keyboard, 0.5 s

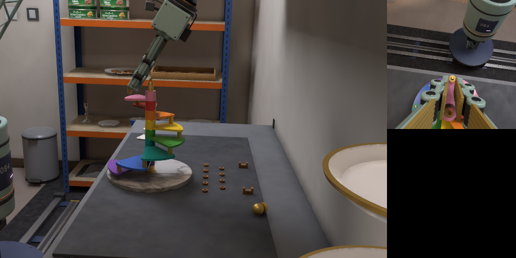R -156 217 1214, -50 87 3, 5 0 100, 12. Base. Camera 1293, 1 28 96, 100 -3 0

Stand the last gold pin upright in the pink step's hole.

> d1 f15 w1 x12
